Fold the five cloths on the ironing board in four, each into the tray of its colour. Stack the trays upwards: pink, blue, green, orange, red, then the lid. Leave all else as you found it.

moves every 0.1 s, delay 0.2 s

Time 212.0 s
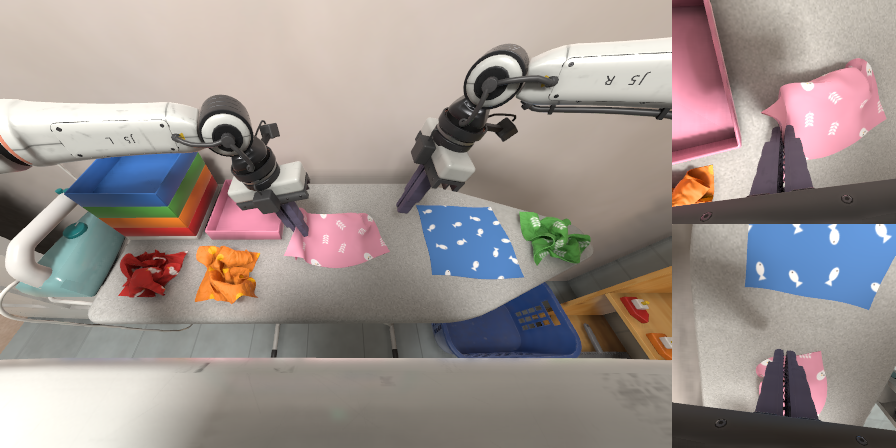C555 R539603329480598500501500400003e612521285 L484613319526597500597474500004e398537290 E500555

R477503510500500497500e474494517
R477505510500500496528
R479505509501500496500
R481507508501500496511
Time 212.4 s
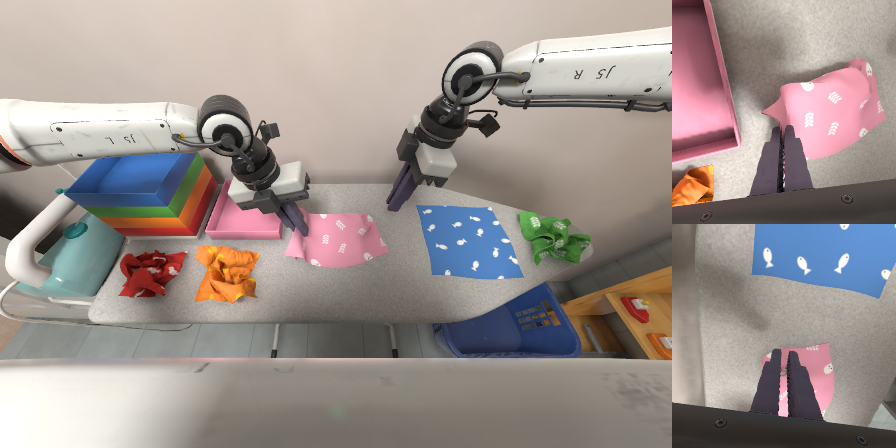C555 R531605332484599500501500400031e601519291 L484614319526597500597474500004e398537290 E500555

R485508507500500497500
R489510505500501497500
R494512503
R497514501501500499500
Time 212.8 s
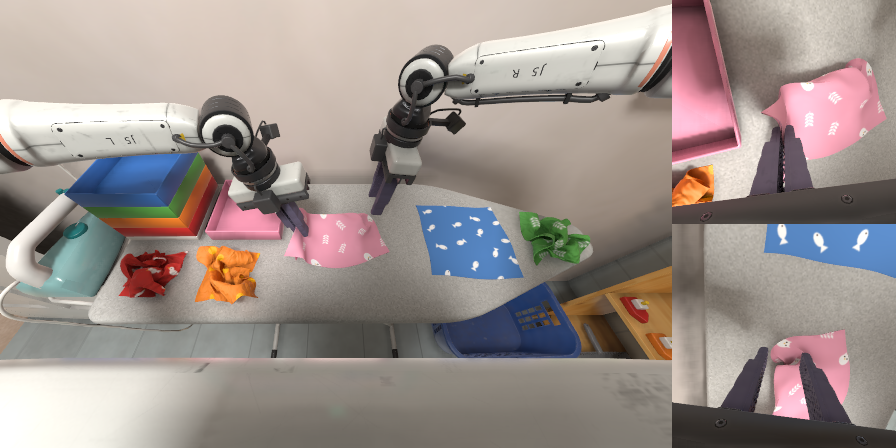C555 R524608335490599500500500400042e592520296 L484614319526597500597474500004e398537290 E500555

R499518500
R499521499500500499503
R499521500
R499519500
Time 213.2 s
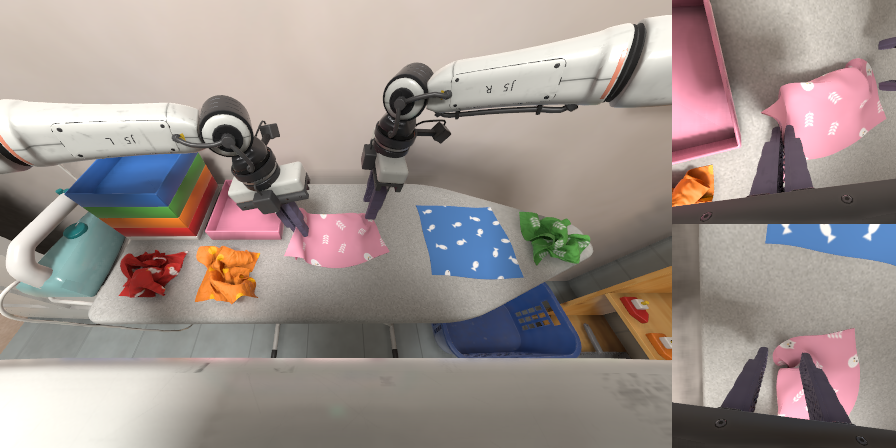C555 R523615335491600500500500400042e589523298 L484614319526597500597474500004e398537290 E500555

R500511500
R501504500
hold
hold
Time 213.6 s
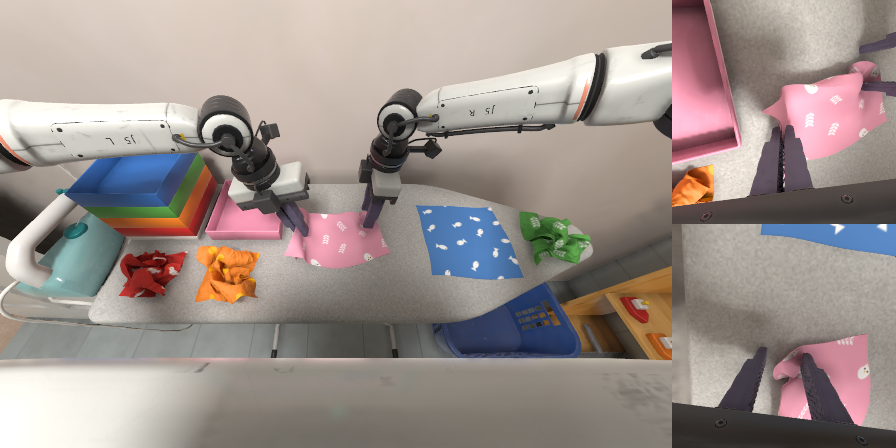C555 R523621335491600500500500400045e588526299 L484614319526597500597474500004e398537290 E500555

hold
hold
R500500500500500500485
hold
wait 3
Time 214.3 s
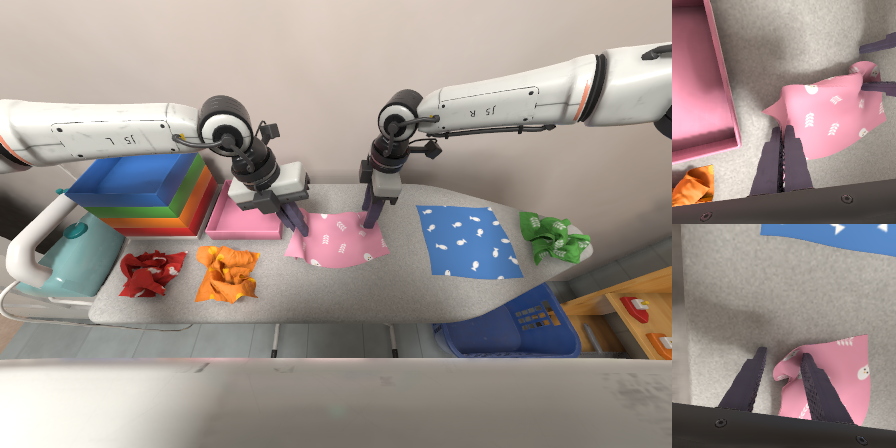C555 R523621335491600500500500400031e589526299 L484614319526597500597474500004e398537290 E500555

hold
R500500500500500500490
R500500500500500500490
R500500500500500500495
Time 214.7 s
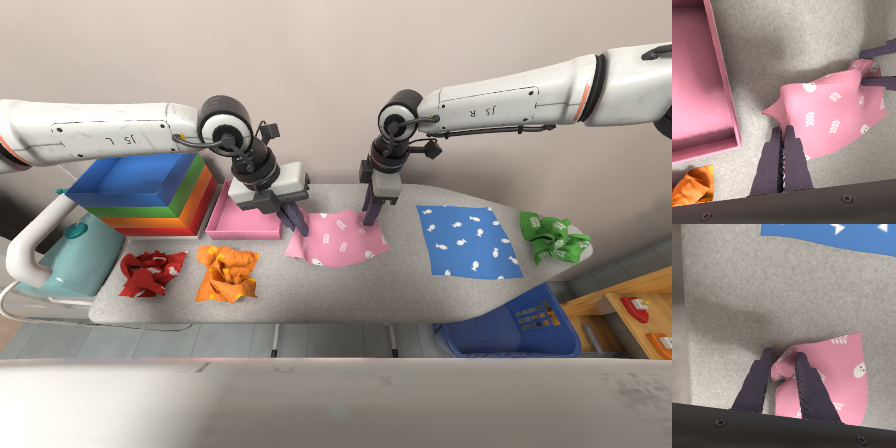C555 R523621335491600500500500400020e589526299 L484614319526597500597474500004e398537290 E500555

hold
hold
hold
hold
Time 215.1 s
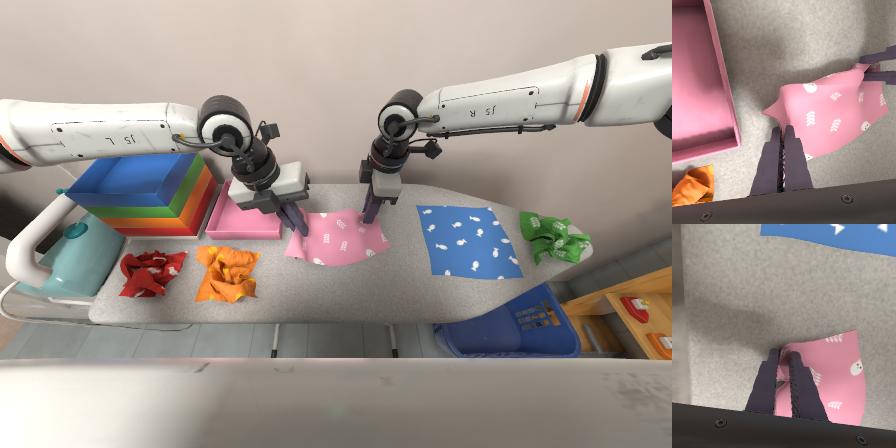C555 R523621335491600500500500400015e589526299 L484614319526597500597474500004e398537290 E500555

hold
R500500501500500500492
R500500501500500500492
R500500500500500500495
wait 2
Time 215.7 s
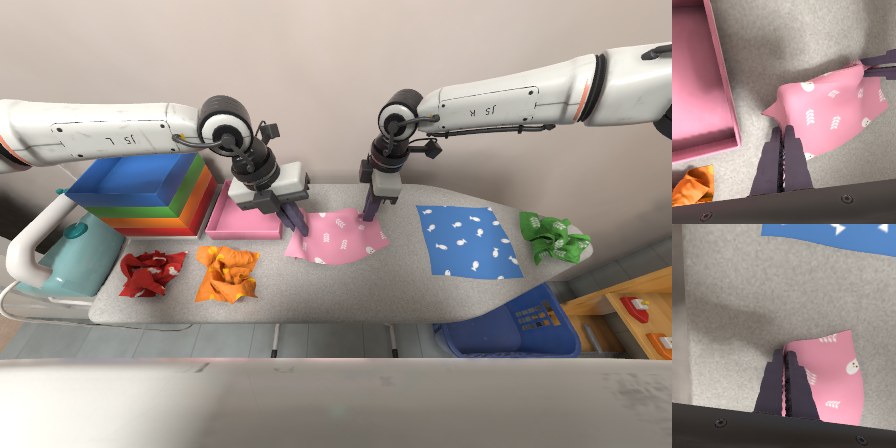C555 R523621336491600500500500400003e589526299 L484614319526597500597474500004e398537290 E500555

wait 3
R502497500
R504494501
R506493501
R507494501
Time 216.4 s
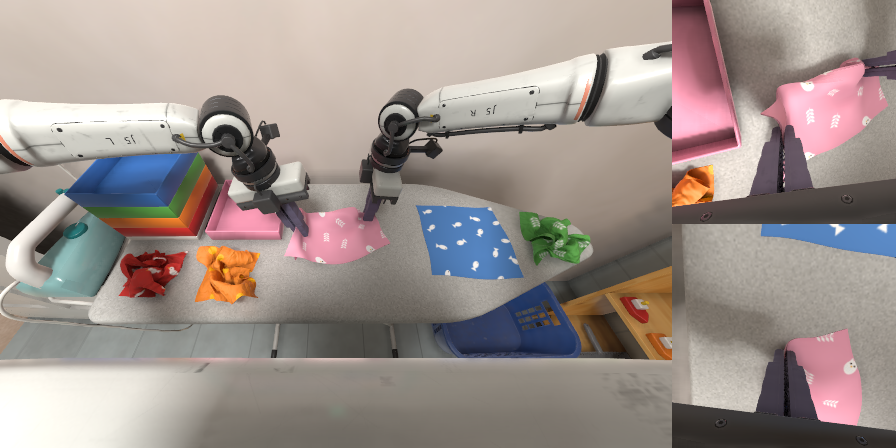C555 R524620336491600500500500400003e589526299 L484614319526597500597474500004e398537290 E500555

R508496501
R509498501
R510499501
R511499501
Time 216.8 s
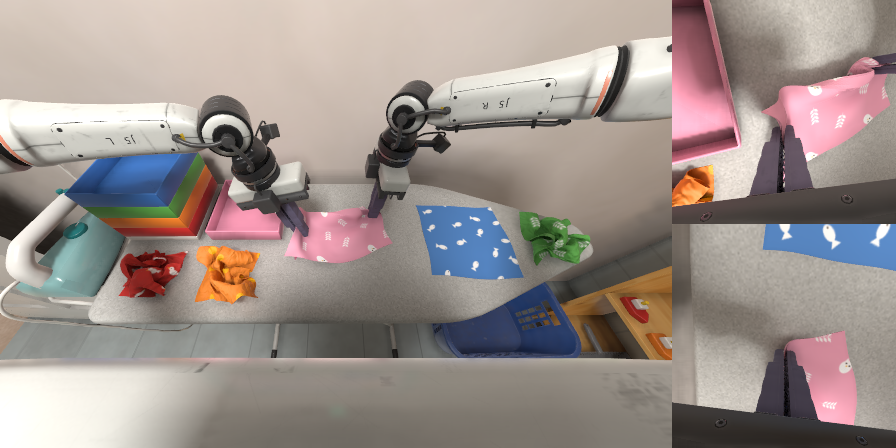C555 R527618336491600500500500400003e592525297 L484614319526597500597474500004e398537290 E500555

R512499501
R513499501e507497496
R513499501e508496495
R514500501e507498496
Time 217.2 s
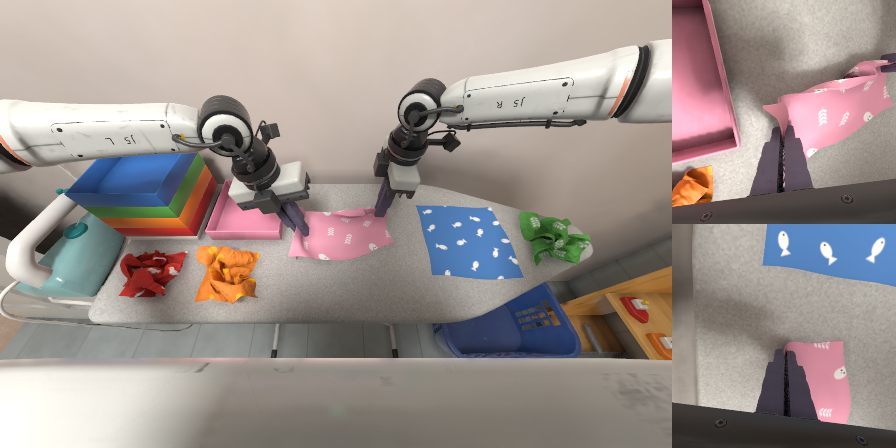C555 R531617336490600500500500400003e596524296 L485613319527596500596473500004e398537290 E500555

R515501502
R511501501
R508501501
hold
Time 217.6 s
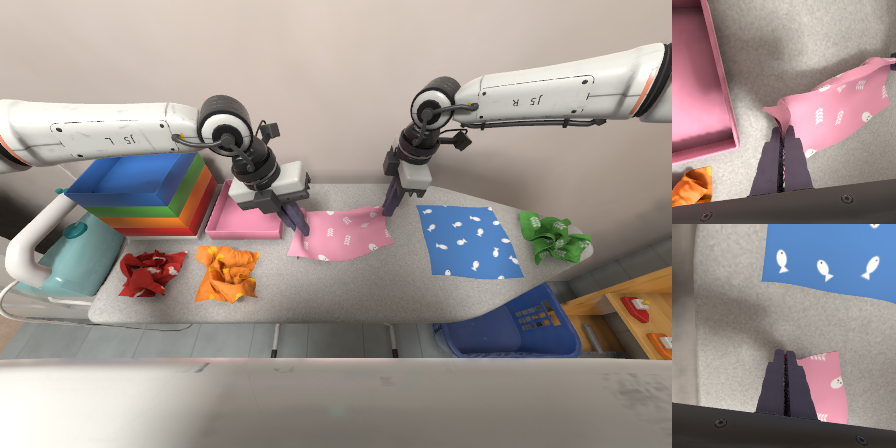C555 R536617336490599500501500400003e599524294 L485613319527596501596473500004e398537290 E500555

hold
hold
R506502503 L498507500499500498500
R508504504 L500514501499499493500
R508505505 L501517502499499491500
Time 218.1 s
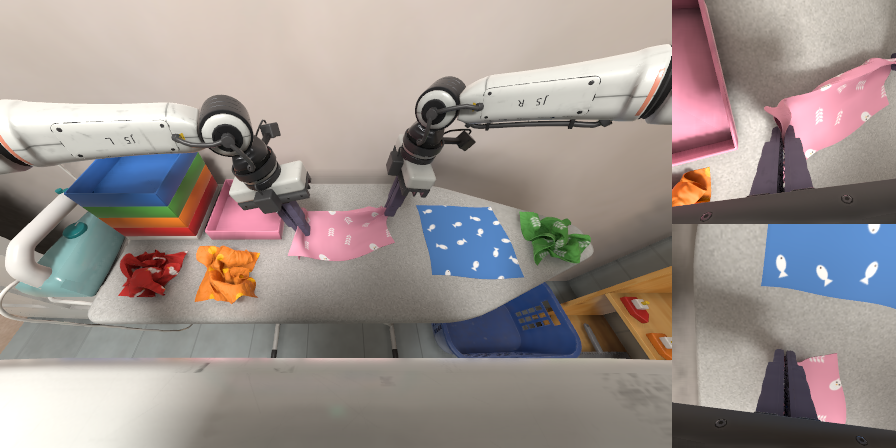C555 R536617337490599500501500400003e599524294 L486614319529596500596471500004e398538289 E500555

R508505505 L501515501499499492500
L499510500499500495500
hold
hold
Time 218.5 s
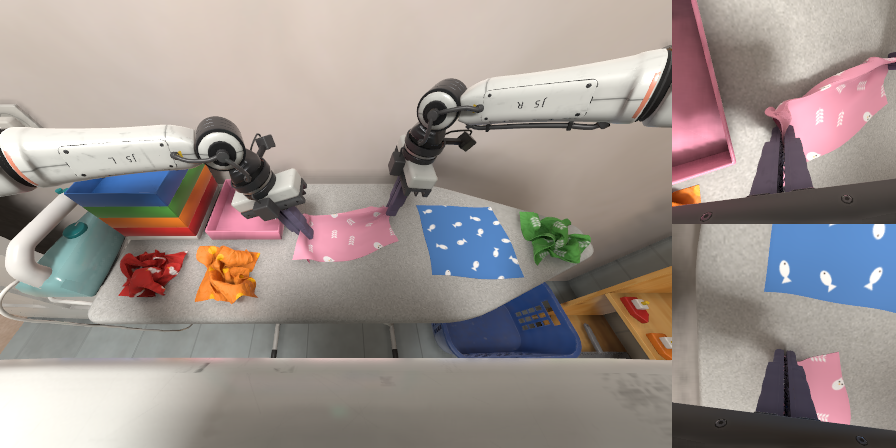C555 R538618338490599500501500400003e600525294 L487620320541591500591459500004e394544286 E500555

hold
L500500500500500500500
hold
hold
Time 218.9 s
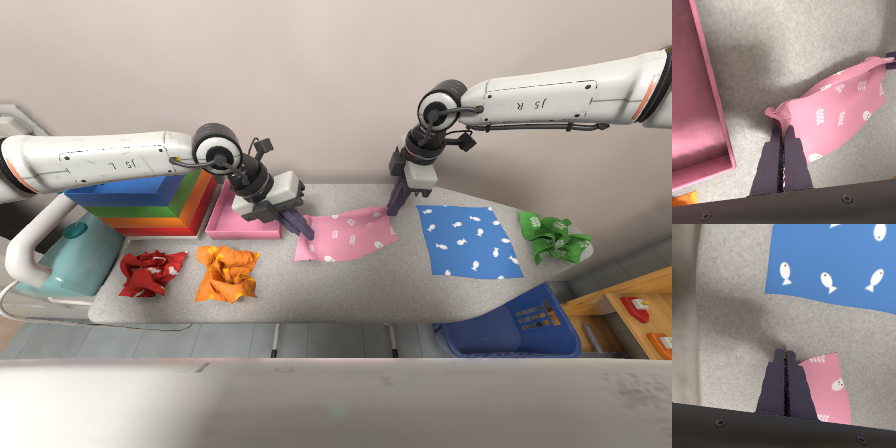C555 R538618338490599500500500400003e600525294 L488619320543591500591457500004e394545286 E500555

hold
L498501499500500501522
hold
hold
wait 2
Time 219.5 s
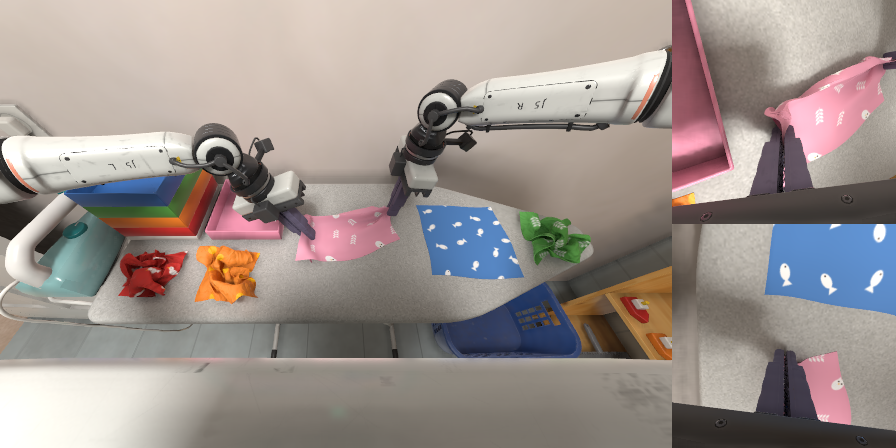C555 R538618338490600500500500400003e600525294 L488619320543591500591457500005e393545286 E500555

hold
hold
hold
hold
L494489500499499501500
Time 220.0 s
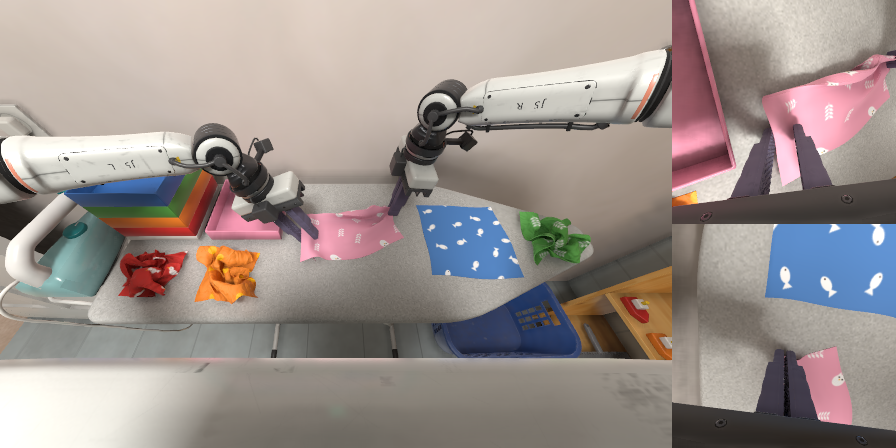C555 R539619338491600500500500400003e600525294 L487620320542591500591458500026e393545286 E500555

L489479500
L491478500499498502500
L494483500498496503503
L498486501496492504500
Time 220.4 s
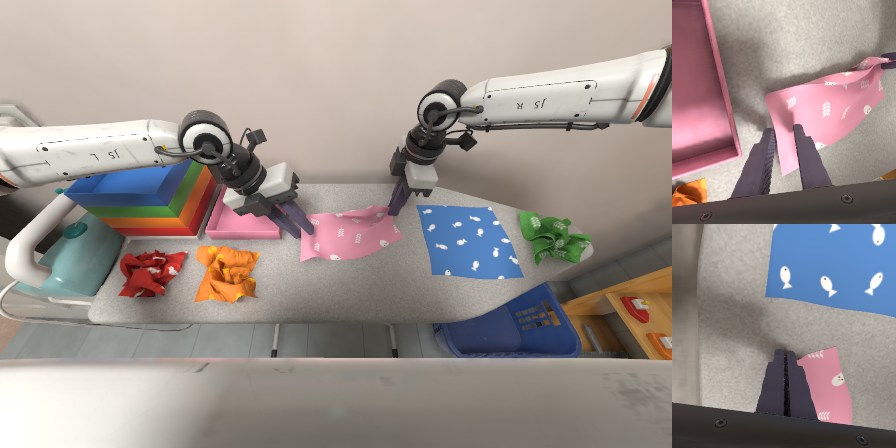C555 R539619338491600500500500400003e600525294 L484612320540592500592461503026e392541284 E500555

L499489502495489505505
L499491503494487506500
L499491505494486506500
L499492506494486506500
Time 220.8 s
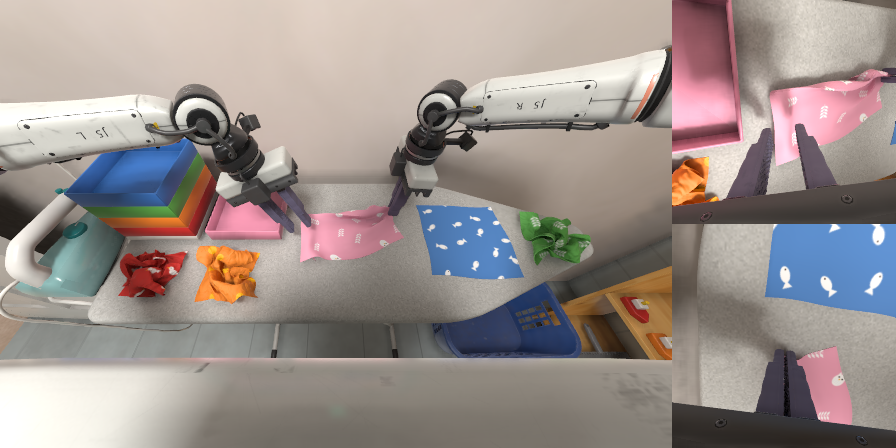C555 R539619338491600500500500400003e600525294 L483607321532595499592469522031e394537287 E500555

L499493506494486507504
L499494506494486507500
L499494507493485507500e516487509
L499495508493485507500e517488509
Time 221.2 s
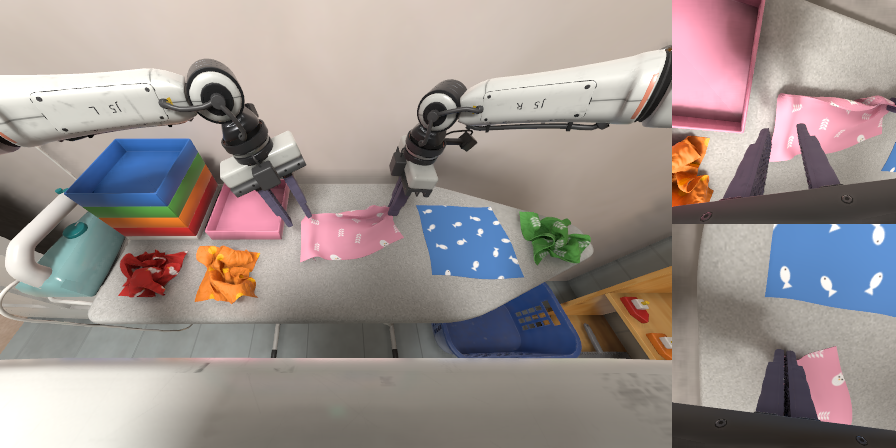C555 R539619338491600500500500400003e599525294 L483604324523597496588481544035e400533291 E500555

L500495508494485507505
L500497507494485507500
L499498506494485507500
L500499506495484505500
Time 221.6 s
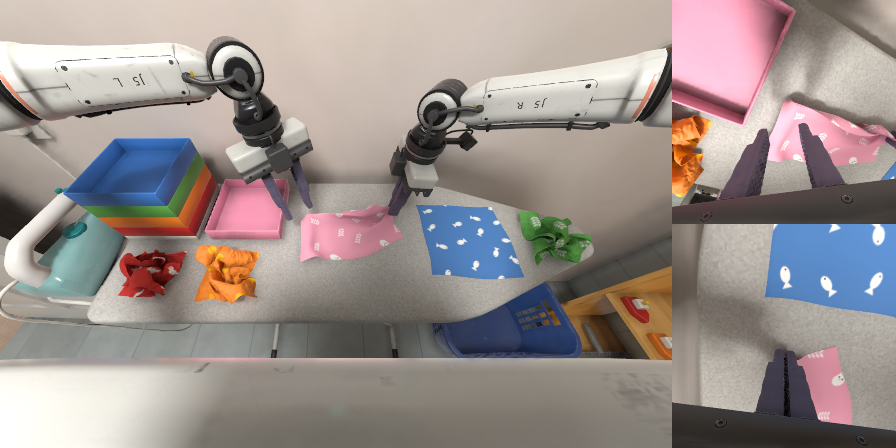C555 R539618338491600500500500400003e600525294 L482602327514598490576495565040e408529295 E500555

L501500506497483503500
L501501506498483501500
L501500506499483500503
L501501506500483499500
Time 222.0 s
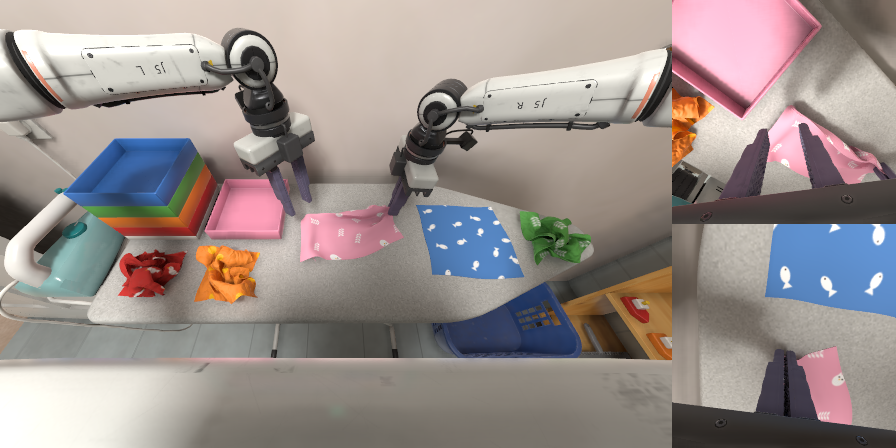C555 R539618338491600500500500400003e600525294 L483602329513598489557502582040e411528296 E500555

L502501506501483499500
L501501505500483499500
L501501505500484499503
L501502505500485500503
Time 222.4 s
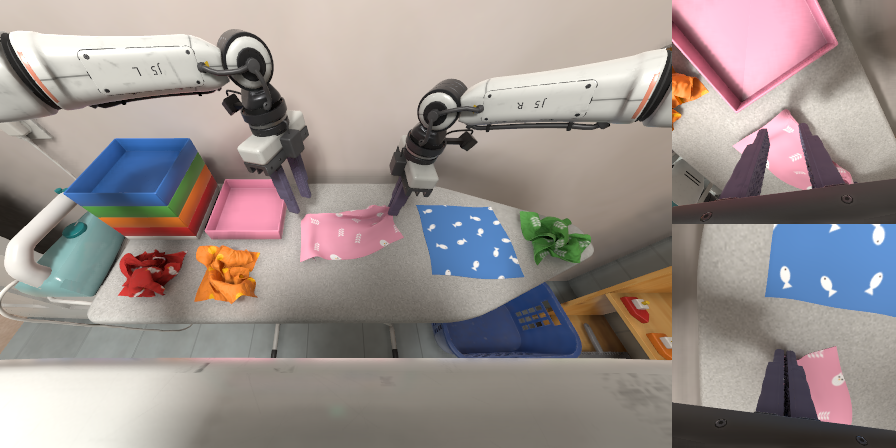C555 R539618338491600500500500400003e600525294 L483602332517598492537501593040e410528295 E500555

L502502505500485500500
L502502505500486499500
L501503504500487499500
L501503504500487500500
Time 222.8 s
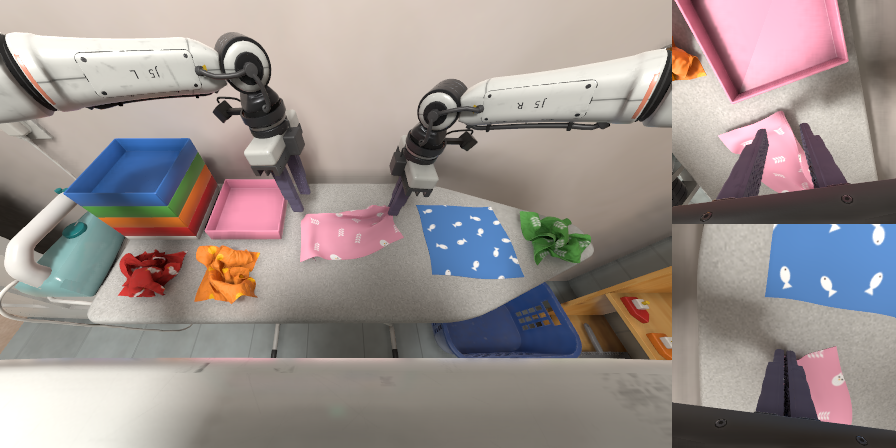C555 R539618338491600500500500400003e600525294 L484603334519598496513501599043e409528295 E500555

L501503503500488500500e501496500
L501502502
L500501501501498500500
hold
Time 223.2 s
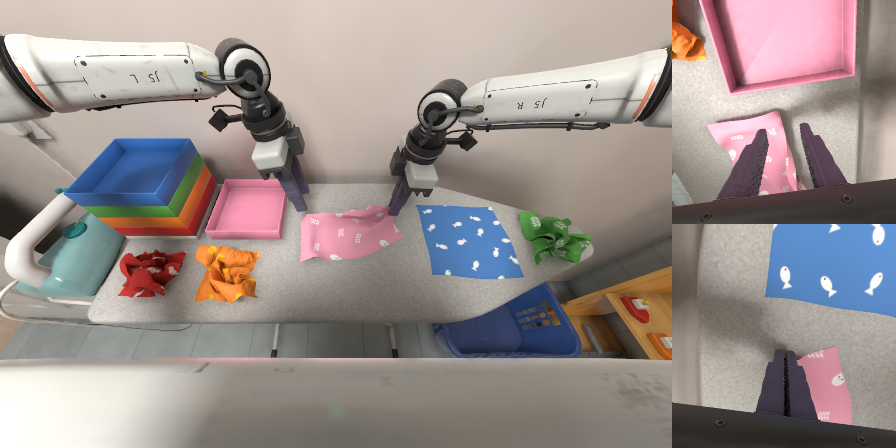C555 R539619338491600500500500400003e599525294 L484605335519598499499501600043e409527295 E500555

hold
L503506496500501499500
L506513492500501499497
L505517492500500499500
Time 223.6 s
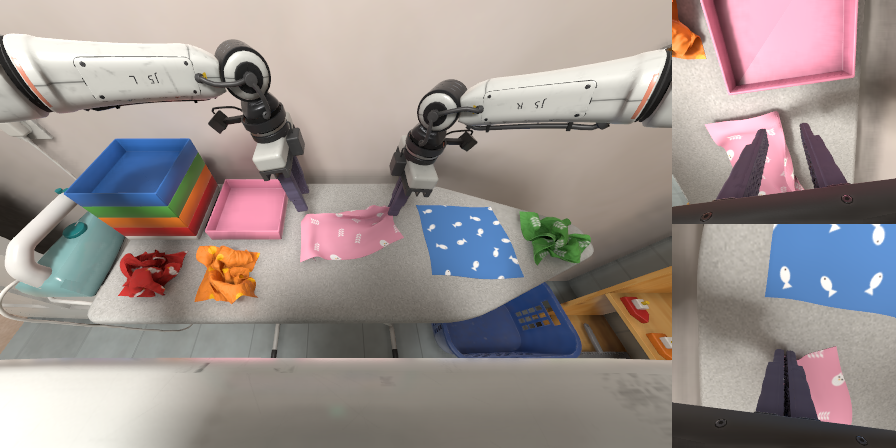C555 R539619338491600500500500400003e599525294 L485606335520598500499500600043e409528295 E500555

L504518494500500499500
L503520497500501499500
L501521499
L500520500
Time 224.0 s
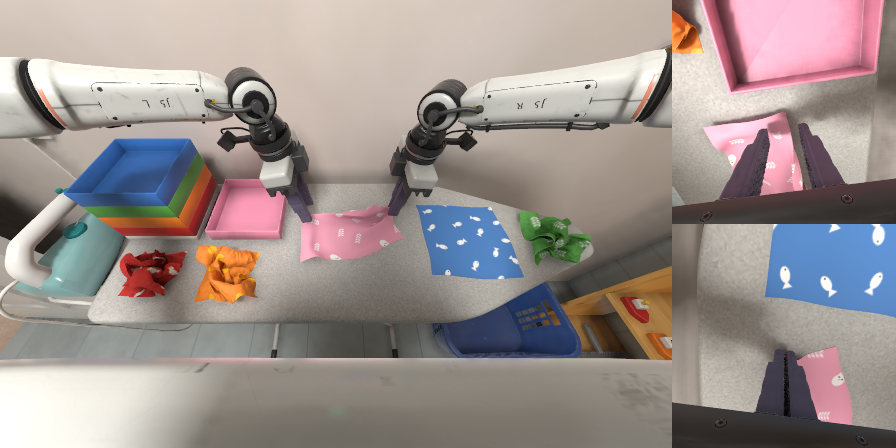C555 R539619338491600500500500400003e600525294 L487615332521598500500500600040e409532296 E500555

L500517500
L500510500
L500503500
hold
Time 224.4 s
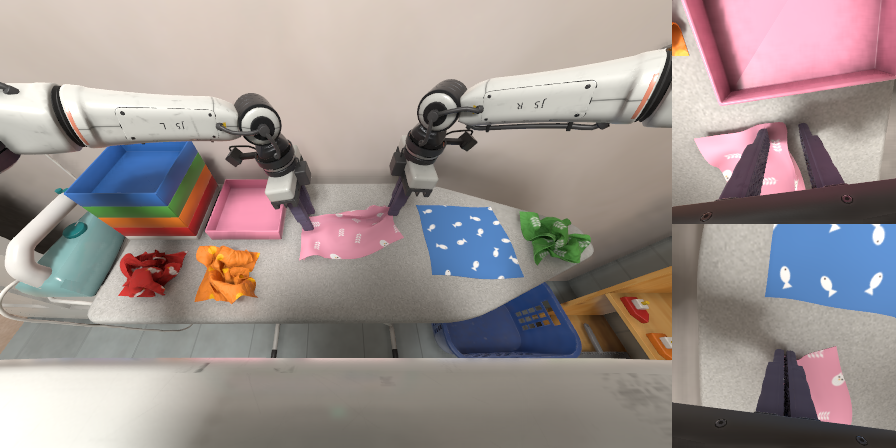C555 R539619338491600500500500400003e600525294 L486621332521598499500500600040e409535296 E500555

hold
L500500500500500500489
hold
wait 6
L500500500500500500487
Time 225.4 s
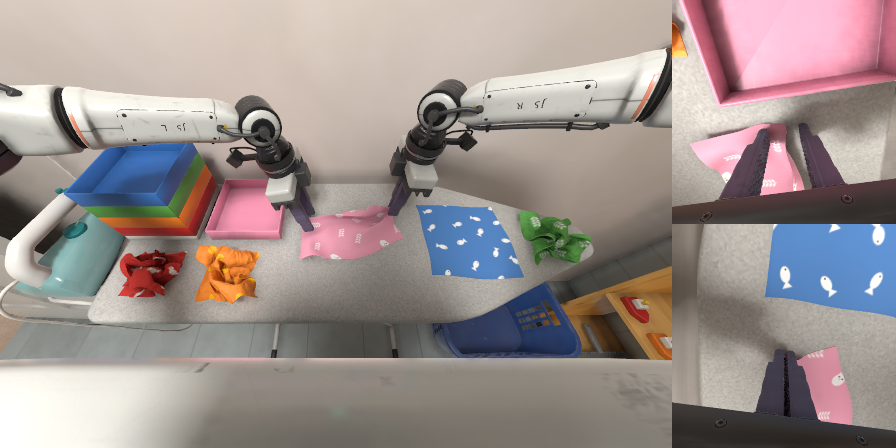C555 R539619338491600500500500400003e600525294 L486621332521598499500500600029e409535296 E500555

hold
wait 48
L500500500500500500492
L500500500500500500492
L500500500500500500492
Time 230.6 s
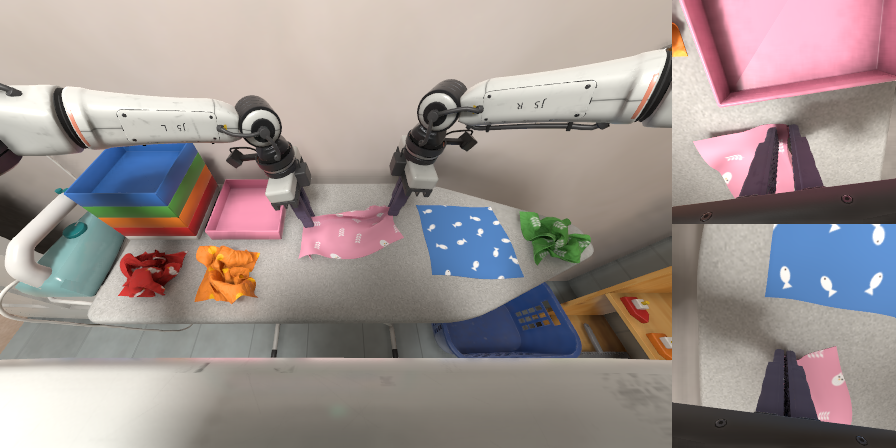C555 R539619338491600500500500400003e600525294 L486621332521598499500500600016e409535296 E500555

L500500500500500500494
hold
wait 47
R500496500 L501492500
R500491500 L501484500
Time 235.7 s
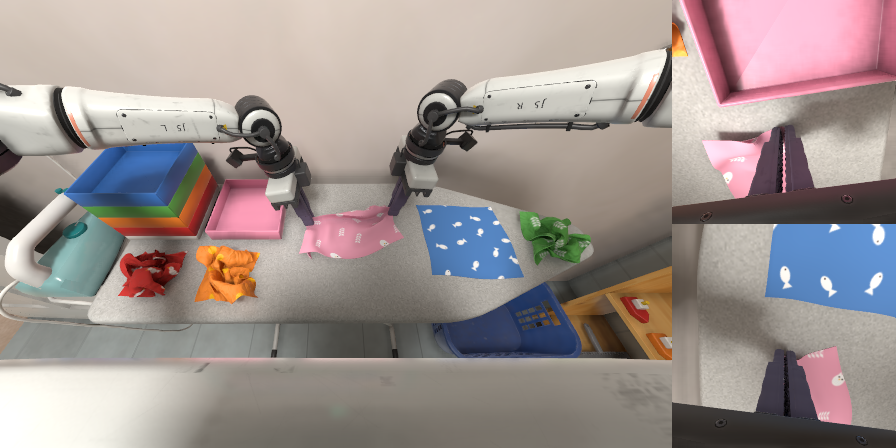C555 R539619338491600500500500400003e600525294 L486621332521598500500500600005e409535296 E500555

R500486500500500502500 L500480501
R500483501500499504500 L500479502
R501479503500499505500 L500477505
R502477504500500505500 L500476507
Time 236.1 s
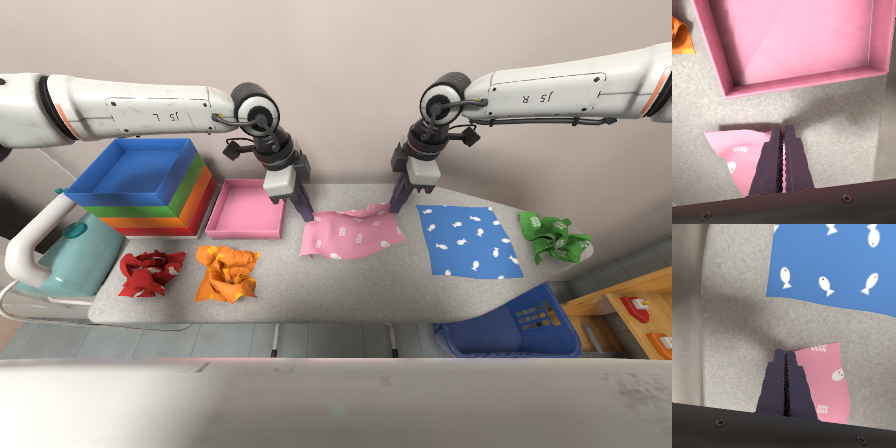C555 R539614338489599500500500400003e602523292 L487614332521598500500500600005e409532296 E500555

R502475504500500505500 L500477508500499500500e504486500
R503474504500500505500 L501476509
R503474505500500504500 L501475509
R502476505 L501476509
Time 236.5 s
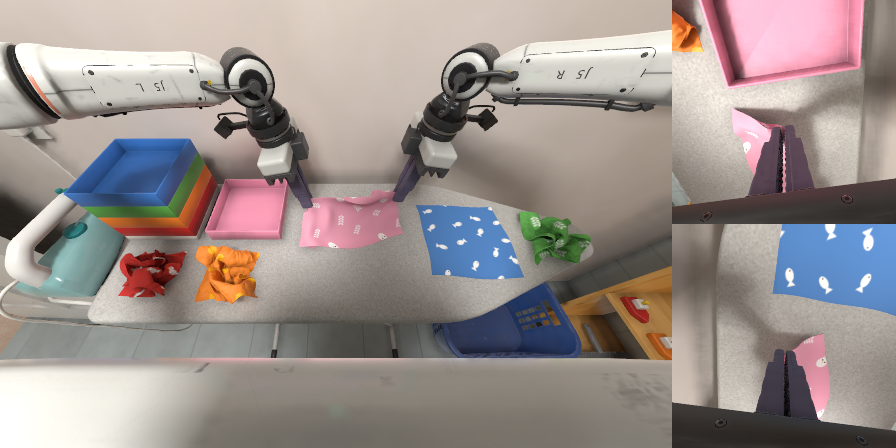C555 R540602340481598500501500400003e606521289 L487602336521598500499500600005e410527295 E500555

R502477505 L500477509
R501478504 L499477509
R501479504 L500478509
R501479504e496490499 L500480509
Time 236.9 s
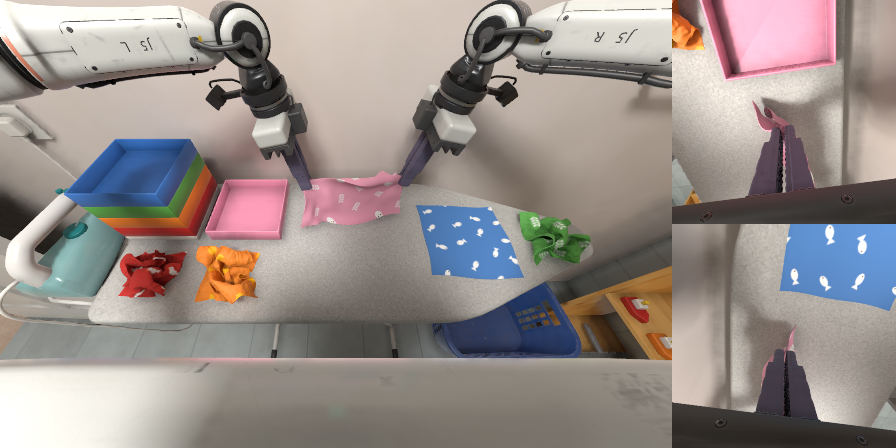C555 R541592342479598500501500400003e606518288 L487592340521598500499500600005e412523295 E500555

R501481505e496490499 L500482509
R501485504 L500484508
R501491502 L500491505
hold
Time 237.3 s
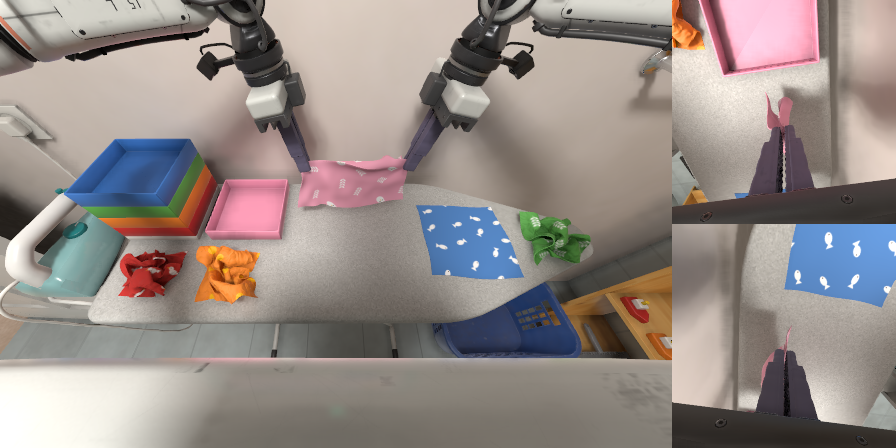C555 R541585344479598500501500400003e605515288 L487584343521598500499500600005e414520296 E500555

L500500500
hold
hold
hold
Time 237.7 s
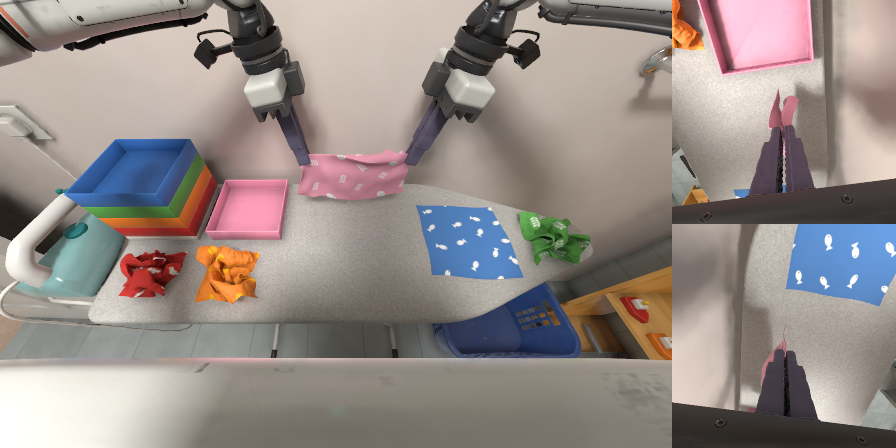C555 R541583344479598500501500400003e605514288 L487583344521598500499500600005e415520296 E500555

hold
hold
hold
hold
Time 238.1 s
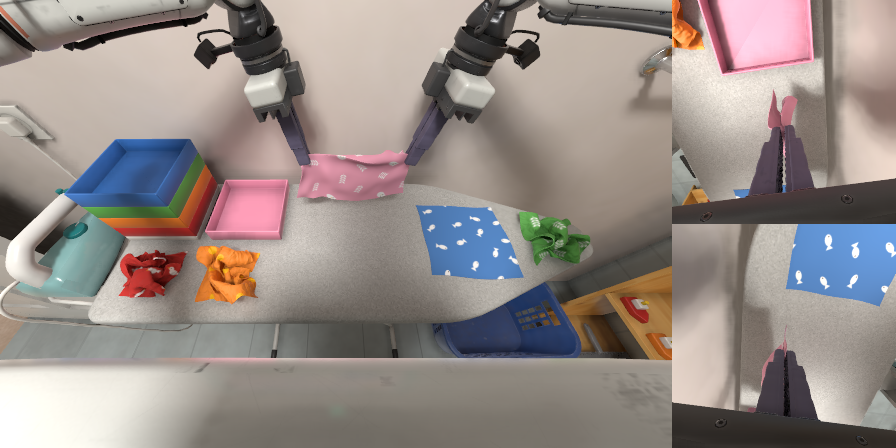C555 R541583344479598500501500400003e605514288 L487583344521598500499500600005e415520296 E500555

hold
hold
hold
hold
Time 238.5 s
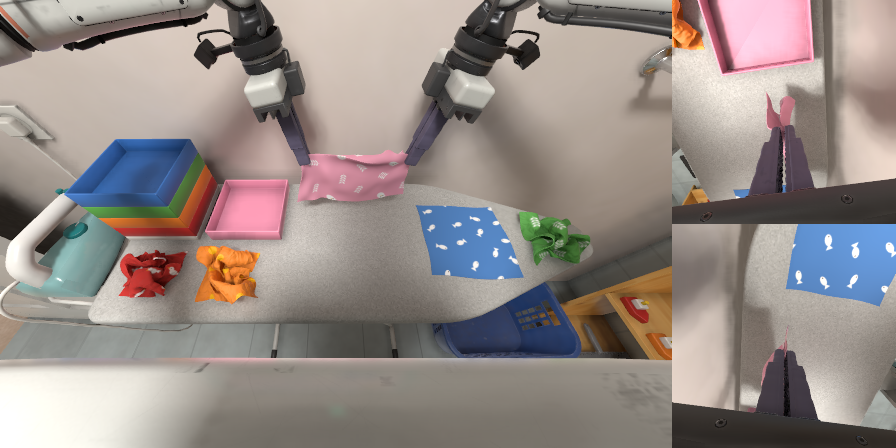C555 R541583344479598500501500400003e605514288 L487583344521598500499500600005e415520296 E500555

hold
hold
hold
hold
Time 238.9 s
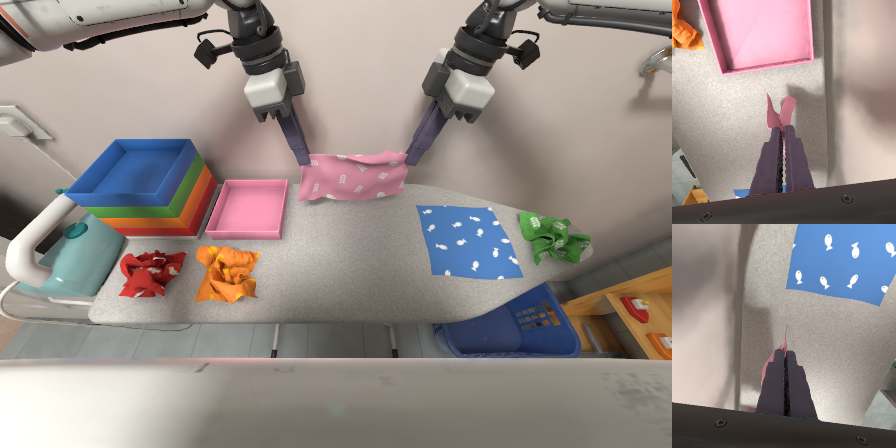C555 R541583344479598500501500400003e605514288 L487583344521598500499500600005e415520296 E500555

hold
hold
hold
hold
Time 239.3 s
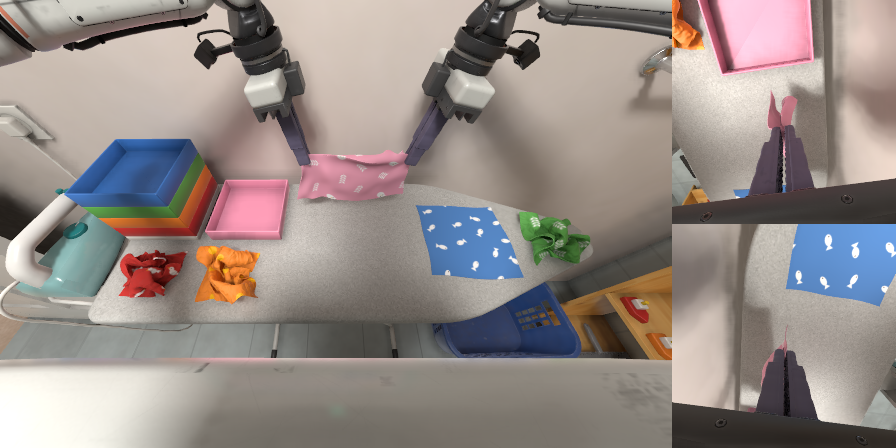C555 R541583344479598500501500400003e605514288 L487583344521598500499500600005e415520296 E500555

hold
hold
hold
R500506500 L500507499
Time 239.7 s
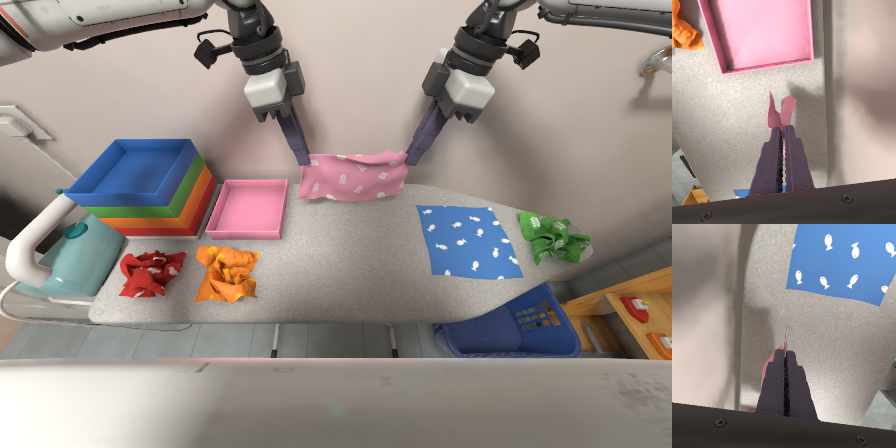C555 R541583344479598500501500400003e605514288 L487583344521598500499500600005e415520296 E500555

R500513498 L500513498
R500517497 L499517497
R500517496 L500517496
R499516495 L500517495
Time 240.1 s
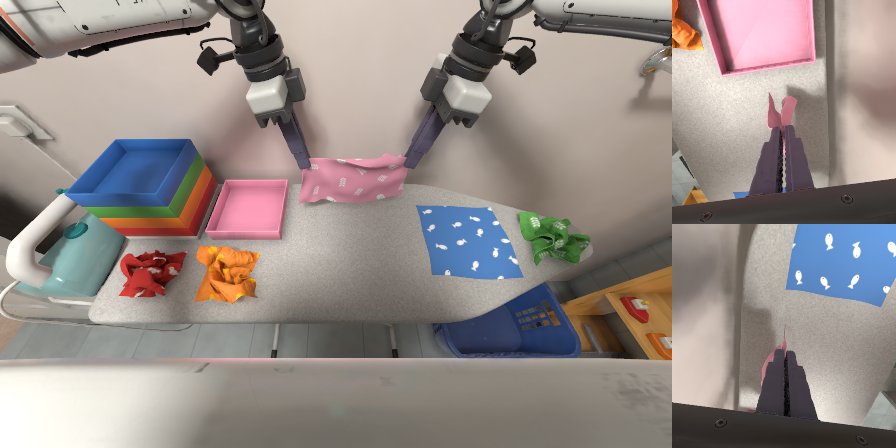C555 R541588343479598500501500400003e606516288 L487588343521598500499500600005e414522296 E500555

R500517494 L500517494
R500517493 L500517493500501500500
R500516491 L499517491
R500516489 L500516489
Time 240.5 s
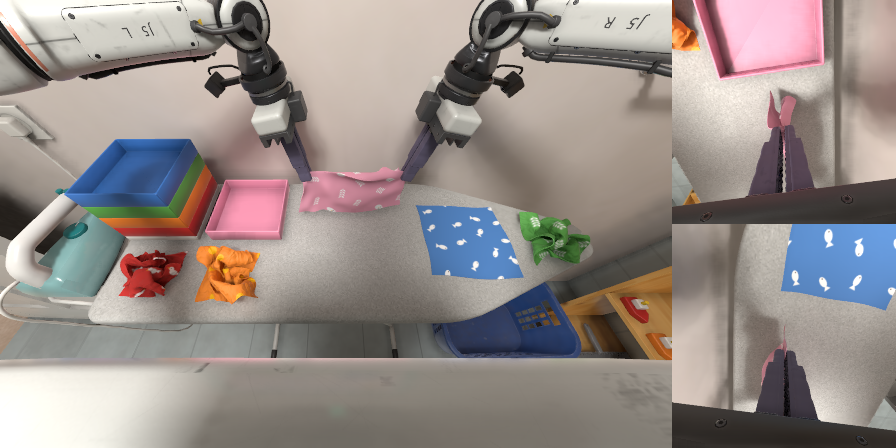C555 R541595341479598500501500400003e607519288 L487595340521598500500500600005e412525296 E500555

R500516487 L500515487
R500515485e506500495 L500515485
R500514483 L500515483e494501497
R500514482 L500515482
